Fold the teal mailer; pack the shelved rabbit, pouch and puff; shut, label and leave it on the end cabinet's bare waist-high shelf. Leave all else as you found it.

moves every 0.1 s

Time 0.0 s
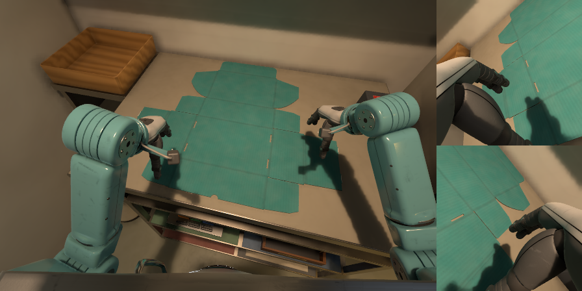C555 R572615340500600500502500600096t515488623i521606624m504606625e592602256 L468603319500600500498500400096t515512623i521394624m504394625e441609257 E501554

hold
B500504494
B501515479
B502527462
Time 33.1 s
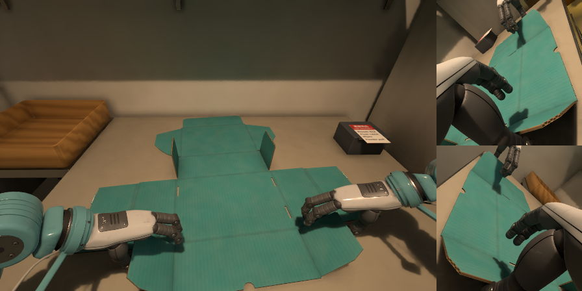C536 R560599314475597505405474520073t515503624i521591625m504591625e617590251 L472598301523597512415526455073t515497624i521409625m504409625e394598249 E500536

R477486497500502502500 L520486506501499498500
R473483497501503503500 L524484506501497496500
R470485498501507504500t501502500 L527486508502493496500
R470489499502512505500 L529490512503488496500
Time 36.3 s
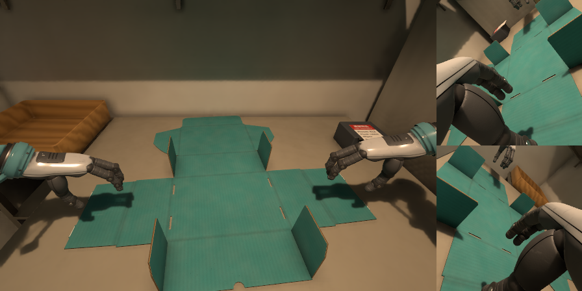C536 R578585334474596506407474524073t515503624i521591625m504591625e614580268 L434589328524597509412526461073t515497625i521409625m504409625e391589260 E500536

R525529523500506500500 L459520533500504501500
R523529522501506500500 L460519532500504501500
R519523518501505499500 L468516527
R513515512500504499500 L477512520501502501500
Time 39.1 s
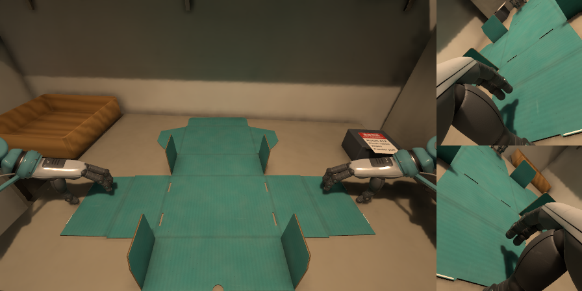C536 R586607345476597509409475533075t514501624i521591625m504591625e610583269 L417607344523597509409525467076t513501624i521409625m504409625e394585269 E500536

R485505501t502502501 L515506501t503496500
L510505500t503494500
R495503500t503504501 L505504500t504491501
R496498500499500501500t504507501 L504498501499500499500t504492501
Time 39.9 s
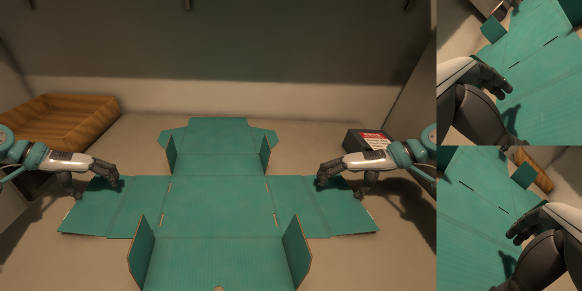C536 R581601345480598507408479533079t513496624i521591625m504591625e610582270 L422601344519598507408520467079t513503624i521409625m504409625e395584270 E500536

R486480500498500497500t506514501 L514480501498500503500t506486501
R483481500498500497500t507516501 L516481501498500503500t506484501
R480482501498500497500t508517501 L519482501498500503500t507483501
R475483501498500497500t508518501 L525483500498500503500t507482500
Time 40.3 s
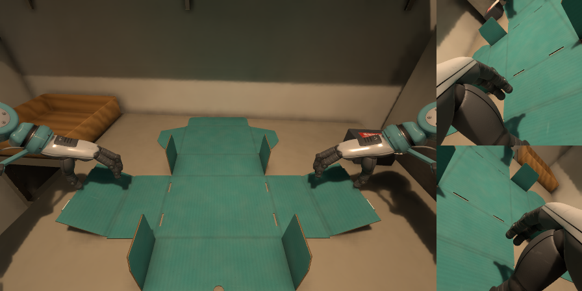C536 R577594345487599505407486533080t512496624i521591625m504591625e609578275 L426594344513599505407514467079t513503624i521409625m504409625e396580274 E500536

R469484501498501496500t509519501 L531484501498500504500t507480500
R464487501497501496500t509521501 L536487501498500504500t508479500
R461493501497500496500t510522501 L539493501497499504500t508479500
R460500501497500496500t510523500 L540500501497499504500t508479500
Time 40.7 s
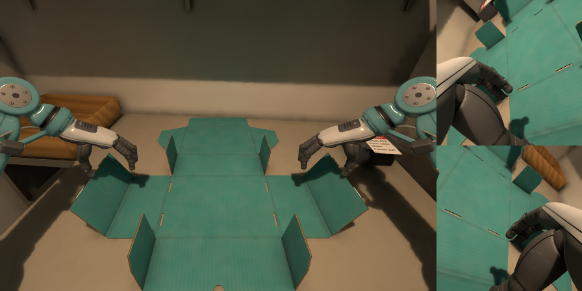C536 R565585345497600501406497533078t513497624i521591625m504591625e604574282 L439585344502600501406503466075t513500624i521409625m504409625e401576282 E500536

R460506501497501497500t510523500 L540507502497500503500t509480500
R461513501497501497500t510522500 L539514502497500503500
R463520501498500497500t508516500 L537521502497499503500
R467523501498500496500t503503501 L533523501498499504500t502500501
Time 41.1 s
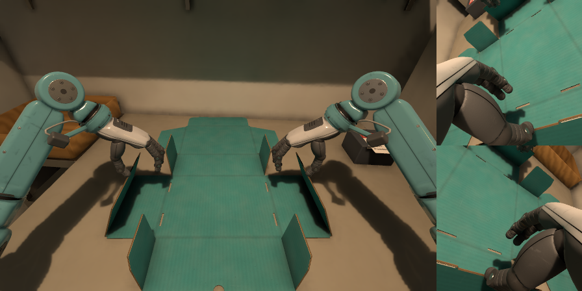C536 R549587345506600497406506533053t522523623i521591625m504591625e595574287 L455587344494600497406493466054t522478623i521409625m504409625e410575287 E500536

R471521500498501496500t499494502 L529520500499500504500t498507501
R480511499500501499500t497490501 L519511499500500501500t497511501
R492500499501500504500t497489500 L507501499501500496500t496512501
R509484499503500510500t497489500 L491484499504500490500t496512500
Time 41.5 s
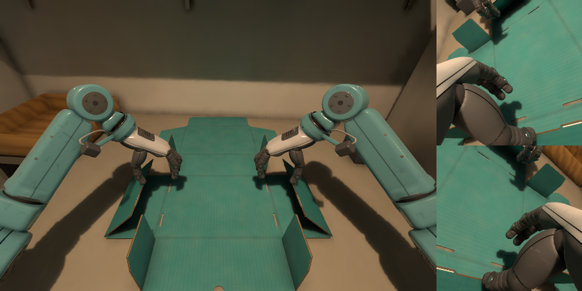C536 R541591344508600496406509534062t520514625i521591625m504591625e591576288 L463591344492600496406491466062t519487624i521409625m504409625e414578288 E500536

R523471499505500514500t497489500 L477471499505500486500t497511500
R534467497506500514500t497491500 L466467497505500486500t497510499
R538469494504500512500t497494499 L461469494504500488500t498506500
R538474493503500509500t498498499 L461474493503500491500t499502500
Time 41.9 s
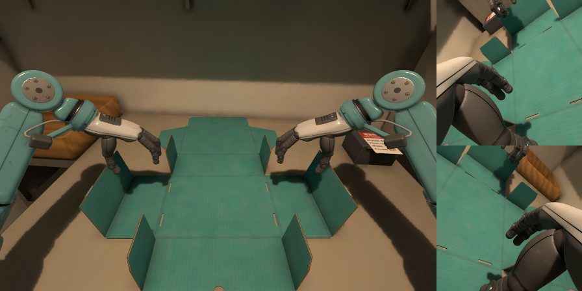C536 R550580344491600503406490534073t517503625i521591625m504591625e600575283 L453580343509600503406509466074t516498624i521409625m504409625e405577283 E500536

R533480494502500506500t499500500 L466480494502500494500t500499500
R520489497501500503500t500501500 L480489497501500497500
Rt500501500 L493496499t500498500
hold
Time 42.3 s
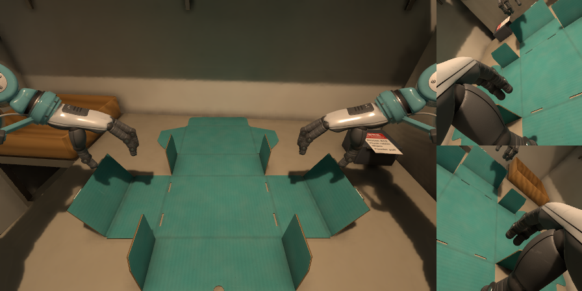C536 R561573342483598506407482533074t515502624i521591625m504591625e605574281 L442573341517598505407518467074t515498624i521409625m504409625e400575281 E500536

hold
hold
hold
R495501492497498499500t500506500i500493500m500494500 L511506500499501502500t500505500i500495500m500494500
R489501483495495498500t500512500i500488500m500489500 L523512500499503505500t500510500i500489500m500489500
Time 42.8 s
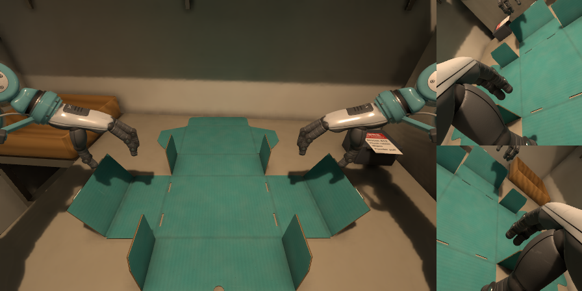C536 R561573342483598505407483533073t515503624i521591625m504591625e605574281 L442573341516599505407517467073t515498624i521409625m504409625e401575281 E500536

R483502472492492497500t500513500i500487500m500488500e506496497 L536519499498506508500t500514499i500487499m500485500
R477504463489490497500t500501500i500499500m500497500e512490495 L545524499498508509500
R475504459487489496500t500508500i500495500m500498500e508492497 L550526499498507508500i500496499
R474504457487489496500t499500500i500498500m500497500e504493500 L551526499498505507500m500499500
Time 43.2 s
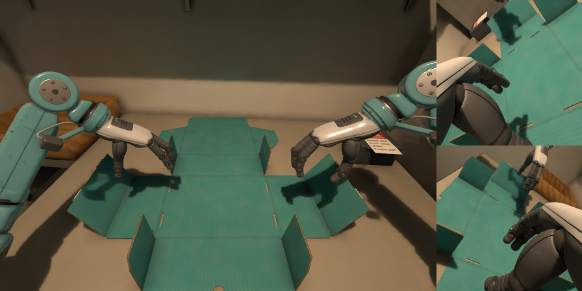C536 R552575326489599488403492521053t515513624i521580625m504581625e607572280 L461584341504600501403504476096t515512623i521395624m504394625e410577286 E500536

R473504457487489496500t500504500i500495500m500495500e501495502 L550525500499503504500
R475505458487489497500t500504500i500497500m500498500e501494503 L551524500
R479511461489491497500t501517498i500490499m500496499e500501500 L550524500
R484519465492493498500t500501500i500499500m500499500e501509495 L550524500
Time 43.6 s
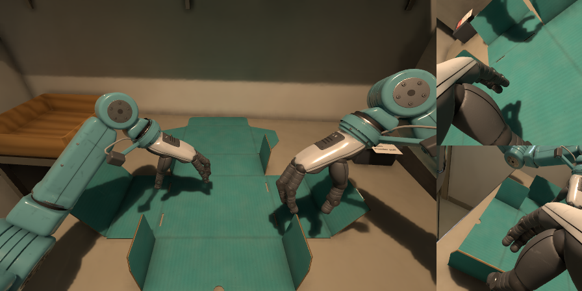C536 R543576309497596472400500508043t515518624i521575625m504577625e608570280 L480593340500600500402500479096t515512623i521395624m504394625e423581289 E500536

R490527472495496499500t500498500m500499500 L547524500e525505503
R497532479 L542525500e519502502
R500532485 L530525500e513504499
R500528489i500501500 L518526499
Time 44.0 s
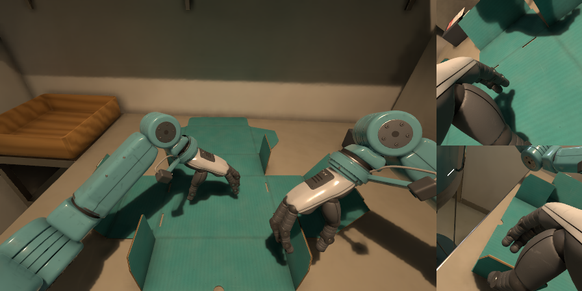C536 R540590298500594466400502503041t515519624i521574625m504575625e611576274 L500605341500600500402500478096t515512623i521395624m504394625e432583290 E500536

R499521493 L507524500
R500514496 L502519500
R500507498 L500516500
L499517500
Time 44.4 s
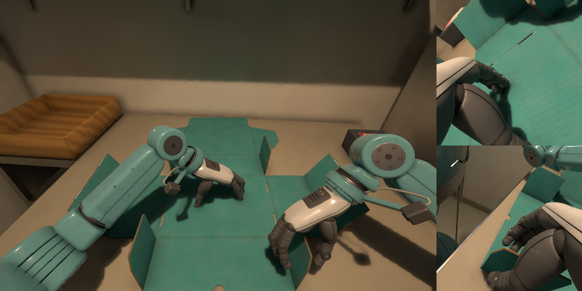C536 R540596296500594466400502503041t515519624i521575625m504575625e612579271 L503610341503600502402503479096t515513623i521395624m504396624e433586289 E500536

L498517500m500497501
Lt500498501m499496501
hold
Lt500497501m499495501
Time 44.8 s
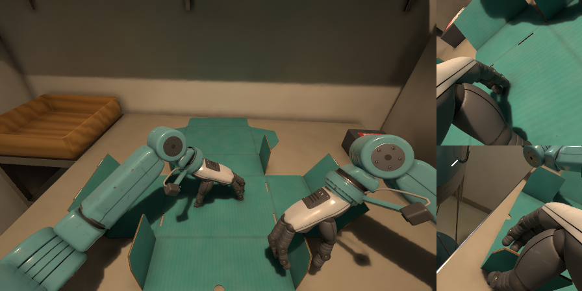C536 R539596296500594466400502503041t515519624i521575625m504575625e612579271 L503610341503600502402504479096t515514622i521395624m504396624e433587288 E500536

Lm499494501
Lt501496501
R501501503 Lm499493501
R501501504 L498517500
Lm499493501
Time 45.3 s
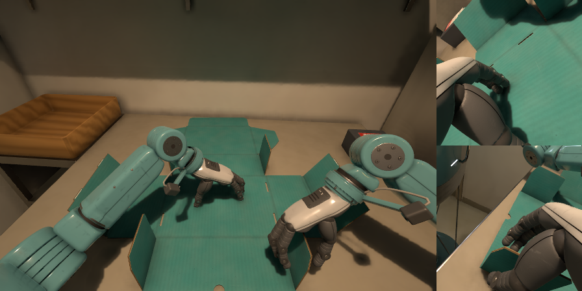C536 R540596296500594466400502504041t515519624i521575625m504575625e612579271 L503610341503600502402503479096t515514622i521395624m505396625e433586289 E500536

Lt501495501m499492501
hold
Lt501495502m498492501
Lm498492501
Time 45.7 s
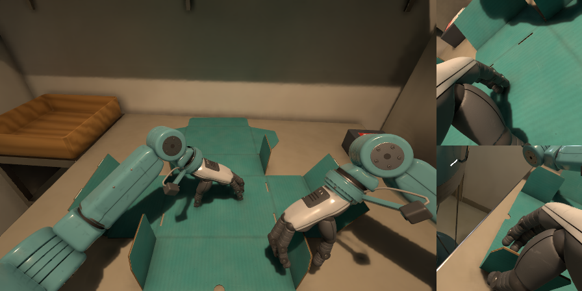C536 R540596296500594466400502503041t515519624i521575625m504575625e612579271 L502610341503600502402504479096t515513623i521395624m505395625e433586289 E500536

hold
Rt500502500i500498500m500498500 Lt500495501m498491500
Rt500505500i500495500m500495500
Lm498491499
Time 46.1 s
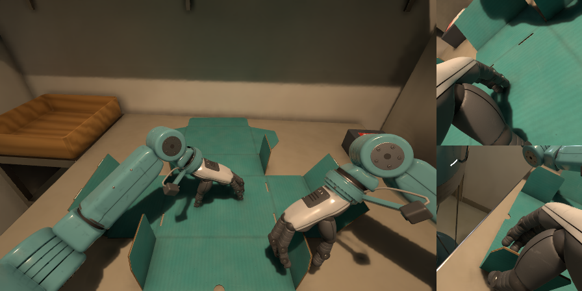C536 R540596296500594466400502503037t515521624i521573625m504573625e612579271 L502610341503600502402504479096t515513623i521395624m504392626e433587288 E500536

Rt500504500i500496500m500495500
Rt500503500i500496500m500495500 Lm498497500
Rt500503500i500496500m500495500 Lt501493501m499500500
Rt500504500i500496500m500495500 Lm499502501
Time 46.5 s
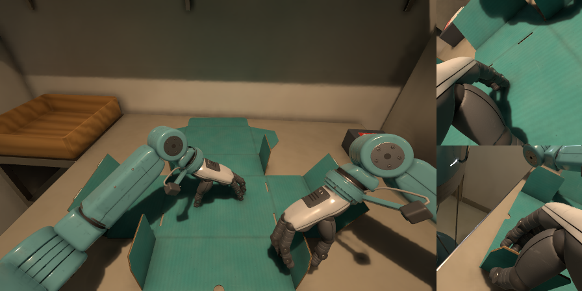C536 R540596296500594466400502503027t516525624i521568625m504567625e612579271 L502610341502600502402503479096t515514622i521395624m503386624e433586289 E500536

Ri500496500m500495500 Lt501494501m500504501
Rt500504500i500496500m500495500 Lm500506502
Rt499504500i500495500m500495500 Lt501494501m500508502
Rt499504500i500495500m500495500 Lm500510502
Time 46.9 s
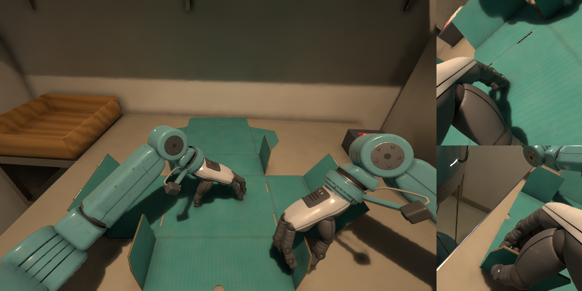C536 R540596296500594466400502503017t515530624i521563625m504561625e612579271 L502610341502600502402502479096t515514622i521394624m503386624e433586289 E500536

Rt500504500i500495500m500495500 Lt500494501m500511502
Rt500504500i500495500m500495500 Lm500512503
Rt500504500i500495500m500495500 Lm501514503
Rt500504500i500495500m500495500 Lm501515504
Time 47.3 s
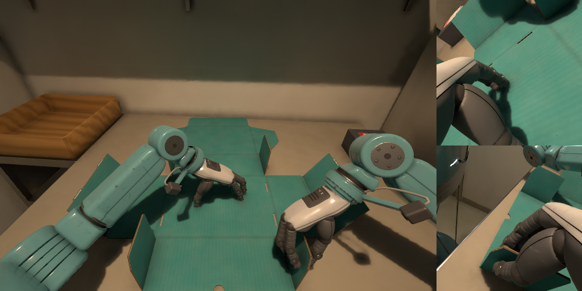C536 R540596296500594466400502503006t515534624i521557625m504555625e612579271 L503610341502600502402502479096t515514622i521395624m503386623e433586289 E500536

Rt500504500i500495500m500496500 Lm501516504
Rt500505500i500495500m500499500 Lm501518504
Rt500504499i500498499m500498499 Lm501519504
Rt501508497i500496498m500497498 Lm501520504
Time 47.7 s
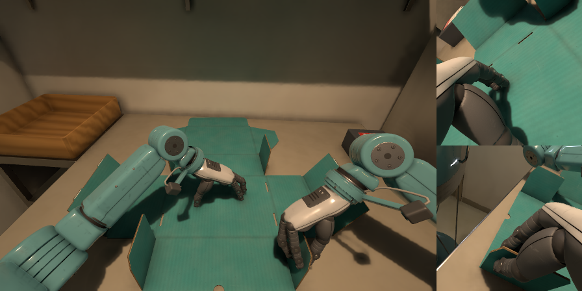C536 R540596296500594466400501503001t515536625i521552626m504553626e612579271 L503610341502600502402502479096t515515621i521395624m503387624e433586289 E500536

Rt501512495i499494496m500495497 Li500501500m501521504
Li500502501m501522504
Rt501512496i499493497m500493497 Li500500501m501523503
R500500502 Li500499500m501523503
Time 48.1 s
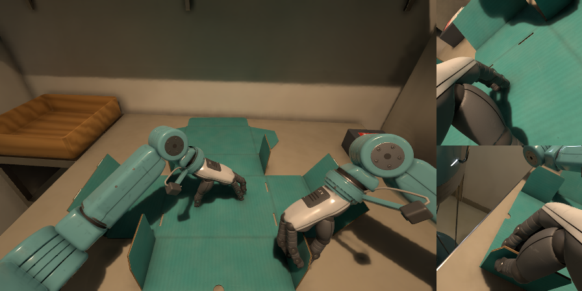C536 R539596296500594466400501503000t515538624i521551624m504553625e612579271 L503610341503600502402503479096t515515621i521395625m503390624e433586289 E500536

R498497505501500500500 Lm502523503
R496493509502500500500i500494498 Lt499493502m502522503
R496488516504500500500 Lm502521503
R497485522505500500500
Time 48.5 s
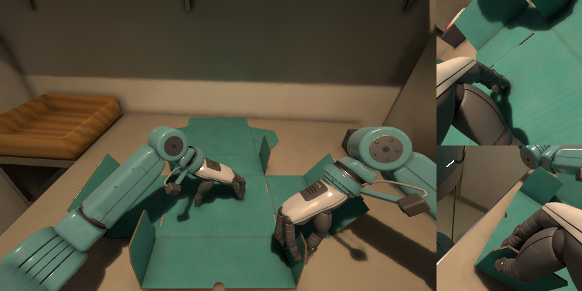C536 R538593299500595469400501503000t516538624i521551625m503552626e610578274 L503610342504600502402504478096t515515621i521395624m504395625e433586289 E500536

R498486527507500500500
R499488530507500500500
R500491532507500500500 Lt499493501m502514502
R500495532507501500500 Lm502511502
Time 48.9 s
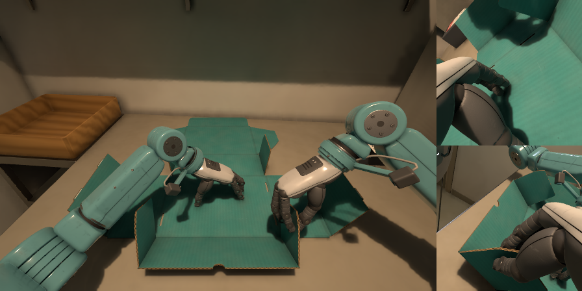C536 R538588310500597478400501503000t517538624i521551625m503552626e606575280 L503610342504600503403504478096t515514622i521395624m504400626e433587289 E500536

R500500532508501500500t498512496m501494497 Lm502510502
R500503533508500500500 Lt499493502m501509502
R500507533508500499500
R500511531507500499500 Lm502507502
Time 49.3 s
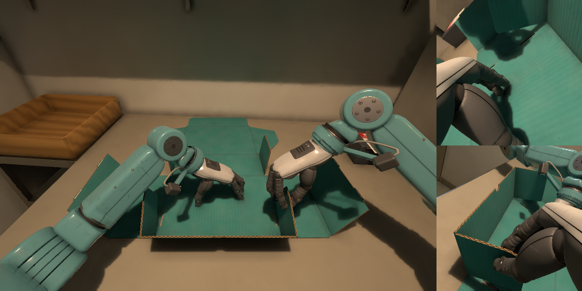C536 R537588323500599488400501503000t517538624i521551625m504552626e602573284 L503610342504600503403504478096t515513622i521395624m504400626e433586289 E500536

R501515529507500500500 Lm502506502
R501518527508500500500 Lt499494501m502505502
R501517522507501500500t498512496m501493496 Lm502504502
R500514516505501500500 Lt498495501m501502502
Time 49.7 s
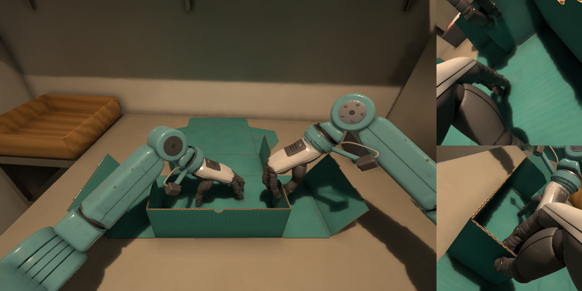C536 R538593333500600498400500503000t516538624i521551625m504552626e600574285 L503610342503600502403504478096t515512623i521395624m504399626e433586289 E500536

R500509510 Lm501502502
Lm502501502
Lm502500502
R501506506 Lt499496501
Lm502499501
Rt496513495i499496498 Lt500496500m502498501
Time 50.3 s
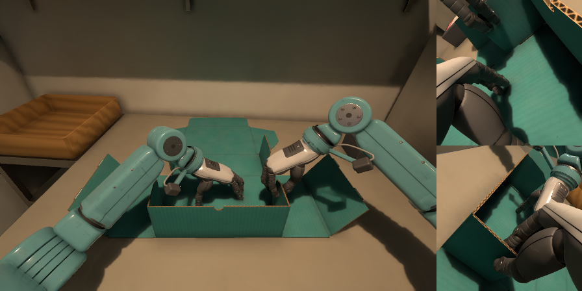C536 R538594334500600500400500503000t517537624i521550625m505551625e600574285 L503610342503600503403504478096t515511623i521395624m504398626e433587289 E500536

Lm502497501
Rt498507498i500498499m500497499 Lm502497501
R501505506t500501500i501500500m500499500 Lt500496501m502496501
R501504506t500499500i500501500m500501500
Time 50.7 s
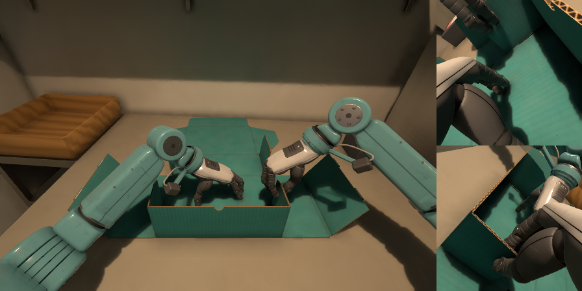C536 R538594335500600500400500504000t517536625i522551625m504551625e600574285 L502610342503600502403503478096t516510622i521395624m505397626e433586289 E500536

R500502504t500499500i500502500m500502500 Lm502495500
Rt500498500i500502500m500502500
R501500502t500498500i500503500m500503500 Lm501494500
R501500502t499493500i500510501m500510500 Lm501493500
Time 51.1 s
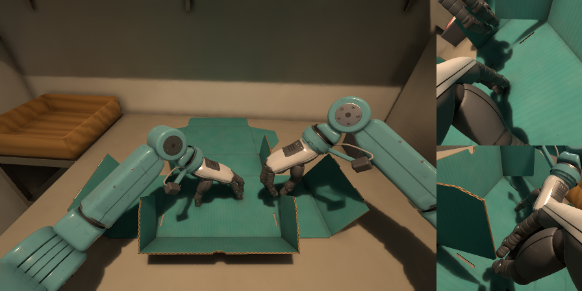C536 R538594335500600500400500504005t517534625i521554624m504554625e600574285 L502610342503600502403503478096t516510623i521395624m505397625e433586289 E500536

Rt499488500i500515501m500516500
R500501506501500500500t499484500i500519501m500515500 Lm501492500
R500503514503500500500t499489500m500513500 Lm500492500
R500503526507500500500 Lm500491500
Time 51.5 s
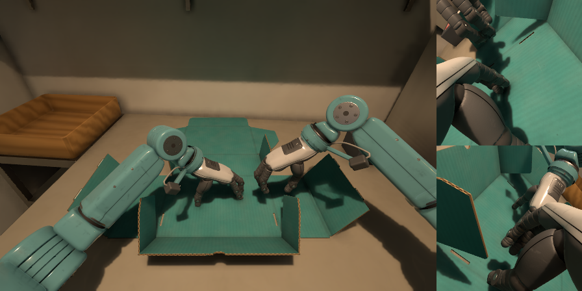C536 R538594339500600503400500504039t515519625i521573626m504572625e599574286 L502610342502600502403503478096t516510623i521395624m505396625e433586289 E500536

R501501538511500500500
R500500544513500500500 Lm500490500
R501502544512500500500
R501503541511500500500
